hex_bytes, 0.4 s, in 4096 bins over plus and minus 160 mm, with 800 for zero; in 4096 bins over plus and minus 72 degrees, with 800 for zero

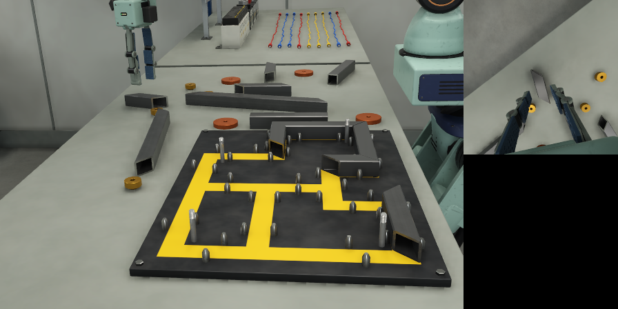R -237 314 1363, 1 100 -1, 46 0 89, 50. Base. Camera 1251, -2 37 93, 100 5 0

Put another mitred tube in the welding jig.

7FC802864800800800A3D800800800
